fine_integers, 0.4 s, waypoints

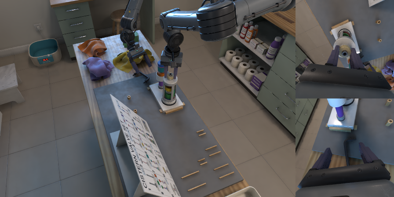R 420 -205 853, -22 67 -71, 95 32 0, 83. L 370 58 992, 0 0 -100, 85 -53 0, 34. Base. Camera 741 789 1697, -22 -65 -73, -94 35 -2
42042,-20464,85308,-14191,-19844,-5938,8306,37008,5800,99248,27461,15168,8,3418,0,0,0

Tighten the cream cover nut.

42013,-20441,85231,-14190,-19840,-5935,8306,36987,5828,99266,31334,2291,-40,2589,-13,42,-6
